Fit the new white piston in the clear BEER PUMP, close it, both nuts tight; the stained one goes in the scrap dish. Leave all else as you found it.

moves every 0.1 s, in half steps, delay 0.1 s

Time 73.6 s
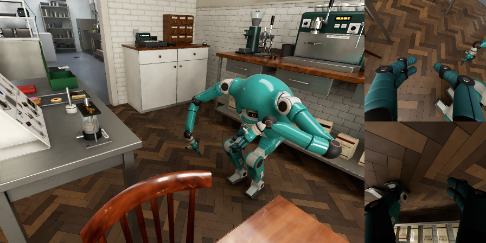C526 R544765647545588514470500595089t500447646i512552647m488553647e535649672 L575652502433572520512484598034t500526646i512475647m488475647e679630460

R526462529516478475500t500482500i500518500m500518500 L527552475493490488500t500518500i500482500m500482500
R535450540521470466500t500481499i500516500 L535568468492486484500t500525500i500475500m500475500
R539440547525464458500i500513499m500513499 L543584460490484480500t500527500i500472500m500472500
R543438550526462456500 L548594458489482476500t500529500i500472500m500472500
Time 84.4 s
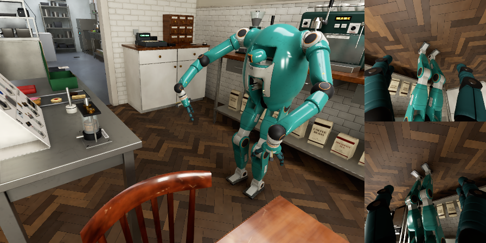C526 R522658613544590500500500600126t500425645i512574646m488574647e541562655 L617659478516590541406500535126t500575646i512426646m488426646e664567483

hold
hold
hold
E503500
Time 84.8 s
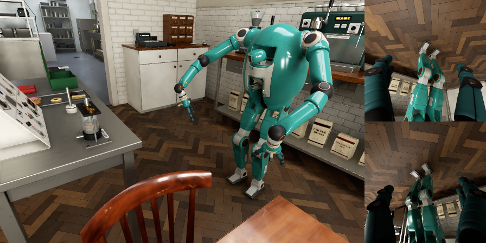C526 R522658613543590500500500600126t500425645i512574646m488574647e541562655 L617659478516590541406501535126t500575646i512426646m488426646e664567483

E521497
E551491
E584486
E604482
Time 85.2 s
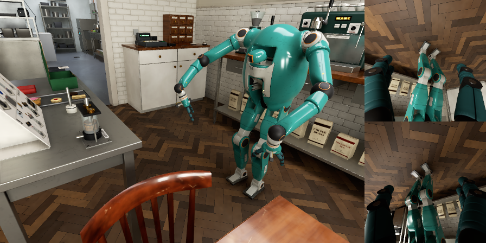C526 R522658613543590500500500600126t500425645i512574646m488574647e541562655 L617659478516590541406501535126t500575646i512426646m488426646e664567483

E606483
E586486
E553491
hold
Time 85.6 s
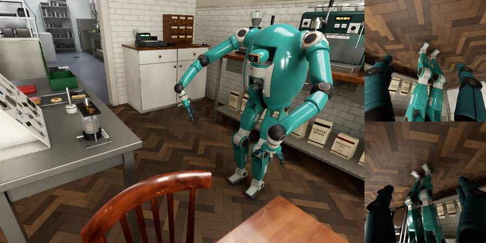C526 R522658613543590500500500600126t500425645i512574646m488574647e541562655 L617658477516590541406500535126t500575646i512426646m488426646e664567483

hold
hold
hold
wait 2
R497486493498494506500t500506500i500494500m500495500 L490486500495506504500t500495500i500505500m500505500
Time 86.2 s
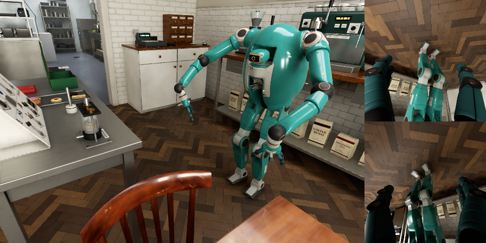C526 R522658613543590500500500600126t500425645i512574646m488574647e541562655 L616658477516590541406500535126t500575646i512426646m488426646e664567483

R494470484496488512500t500513500i500487500m500488500 L480470501489512509500t500488500i500512500m500512500
R488450472492482519500t500513500i500488500 L468450500484518516500t500488500i500512500m500512500
R486434461490476525500t500510500i500488500m500489500 L460434502480524518500t500490500i500511500m500511500
R483416451487470533500t500507500i500488500m500489500 L448416501474530523500t500493500i500511500m500511500
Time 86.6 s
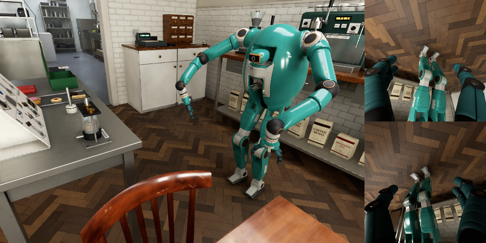C526 R521652610536593500491503600111t500436645i512563647m488564647e539558659 L612653477513594533410497543111t500565646i512437647m488437647e668563480

R480408448487466537500t500505500i500488500m500489500 L443406502471534528500t500494500i500512500m500512500
R482404446485464539500t500504500i500488500m500489500 L442404503469536527500t500495500i500511500m500511500
R483404444485464539500t500505500i500488500m500489500 L442402503469538527500t500494500i500511500m500511500
R486402446485464539500t500507500i500488500m500489500 L445402508469538527500t500493500i500512500m500512500
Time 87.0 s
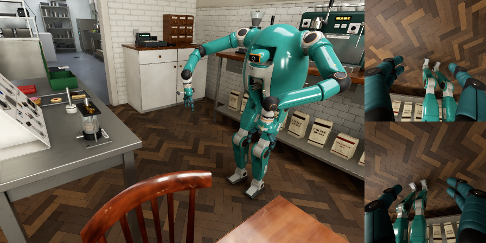C526 R516633599510599496466507594091t500443646i512550647m488552647e535545665 L600633477500600510424494565090t500557646i512449647m488449647e672552473

R492400448484464540500t500509500i500488500m500489500 L448402512470536530500t500492500i500512500m500512500
R499402453484464537500t500509500i500488500m500488500 L454402517472536529500t500491500i500512500m500512500
R505402455482464534500t500509500i500488500m500488500 L459400520475536529500t500491500i500512500m500512500
R508402457477466526500t500509500i500489500m500488500 L464402524483534532500t500491500i500512500m500512500
